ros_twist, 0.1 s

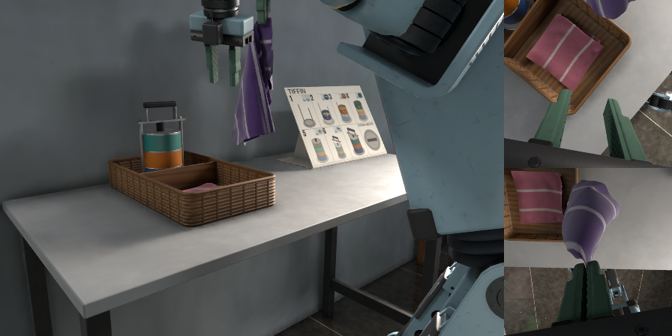R 427 -85 436, -1 -2 -100, -10 -99 2, 2. L 410 119 301, 17 -30 -94, -98 -9 -15, 36. Base. Camera -44 816 304, 48 -85 -22, -87 -49 0

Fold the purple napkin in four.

right_twist: {linear: {x: 0.141, y: -0.030, z: 0.024}, angular: {x: -0.04, y: 0.05, z: -0.62}}
right_gripper: {position: 0.004}
left_twist: {linear: {x: 0.043, y: -0.151, z: 0.032}, angular: {x: -0.60, y: -0.19, z: 0.75}}
left_gripper: {position: 0.036}
cmd_vel: {linear: {x: 0.000, y: 0.000}, angular: {z: 0.00}}
